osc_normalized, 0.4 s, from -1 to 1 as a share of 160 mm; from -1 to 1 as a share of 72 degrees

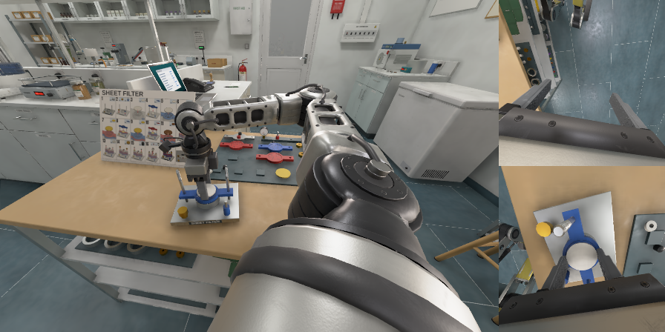R 361 -333 872, 0 0 -100, 54 -84 0, 54. L 406 224 1171, 0 0 -100, 0 100 0, 110. Base. Head -62 36. Camera 81 -77 1212, 38 -71 -59, -88 -47 0

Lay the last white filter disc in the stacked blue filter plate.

[0.001, -0.001, -0.029, 0.000, 0.000, 0.000, 0.19, 0.000, 0.000, 0.000, 0.000, 0.000, 0.000, -1.00, 0.000, 0.000, 0.000, 0.000, 0.000]
